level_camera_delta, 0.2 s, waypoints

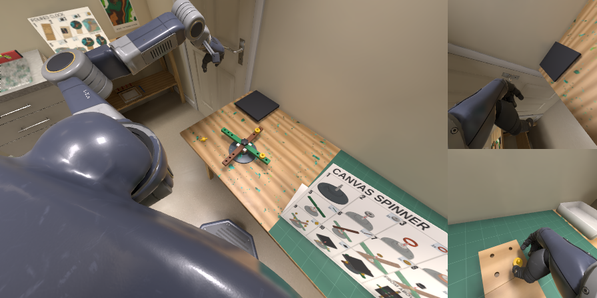R 798 605 -114, 3 92 39, 100 0 -7, 24, tips 15 20 124, 15 74 125, 7 43 74, -10 40 66, -21 39 60. L -54 342 631, -27 91 33, -76 1 -65, 30, tips 15 -16 124, 15 -77 125, 6 -44 74, -10 -40 66, -21 -39 60. Base. Head 34 57. Camera 677, 0 84 54, 100 0 0

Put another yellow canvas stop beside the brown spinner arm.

R499505500500500500500t500500500i500500500m500500500r500500500l501500499 L500500500t500500500i500500500m500500500r500500500l500500500 B500500500
